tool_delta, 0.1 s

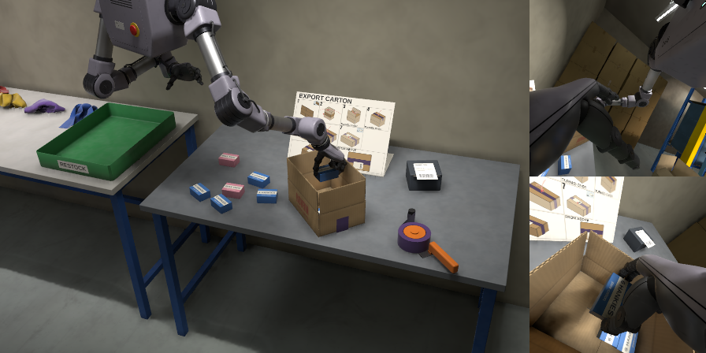R 153 1098 1744, -20 98 2, 91 17 38, 72, tips 15 4 124, 24 90 125, 5 91 125, -12 43 56, -28 40 51. L -370 819 1994, -5 18 -98, -90 42 12, 96, tips 15 12 123, 26 -104 125, 5 -107 125, -16 -107 121, -40 -102 103. Base. Camera 2043, -4 54 84, 100 7 0

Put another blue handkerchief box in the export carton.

R498509552500499500485t502516500i499491500m500491499r500499500l500500500 L500500500t500500500i500498499m500500500r500501501l500500500
